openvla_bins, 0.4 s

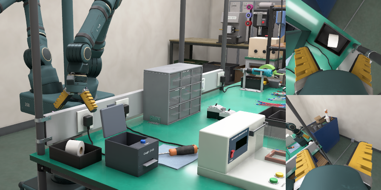R -678 -276 1576, 14 53 -84, -99 6 -13, 87. L -229 54 1289, -6 100 2, -97 -6 23, 87. Camera 517, 1 -97 -23

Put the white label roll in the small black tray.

done
